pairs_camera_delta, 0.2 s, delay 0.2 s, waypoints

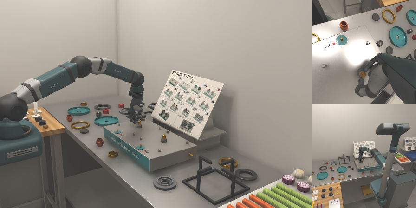R -84 100 1714, 46 88 -12, -63 43 65, 14, tips 18 26 107, 18 68 107, 6 43 74. Base. Camera 695, 1 -96 -29

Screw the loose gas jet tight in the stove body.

position x=-2 y=-1 z=+4 rotation rx=+0.3 ry=-49.3 rz=-14.7 thumb thumb_x=+0 thumb_y=+1 thumb_z=+0 index index_x=+0 index_y=+0 index_z=+0 middle middle_x=+0 middle_y=+0 middle_z=+0 | base forward=+0 left=+0 turn_left=+0.0
